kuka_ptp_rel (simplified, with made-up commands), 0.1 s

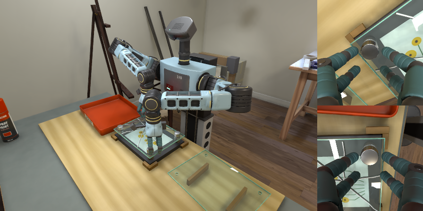R joints 128 17 -109 118 -60 69 89, 325 -3 84, 0 0 -100, -100 1 0, 35, tips 19 -26 131, 19 26 131, -19 25 131, -19 -26 131. L joints 113 51 -108 102 -76 88 -77, 476 224 85, 0 0 -100, -58 -81 0, 36, tips 18 26 131, 19 -26 131, -19 -25 130, -19 25 131. Torso joints 724. Base. Camera 871 707 613, -58 -67 -47, -74 67 -2

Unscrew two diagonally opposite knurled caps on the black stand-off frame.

R: PTP_REL {A1 1.85, A2 -0.42, A3 -1.99, A4 -0.21, A5 1.66, A6 -1.47, A7 10.67}
R: GRIP(35.0)
L: PTP_REL {A1 -0.65, A2 -0.41, A3 0.57, A4 -1.05, A5 -0.35, A6 0.36, A7 -13.04}
L: GRIP(35.6)
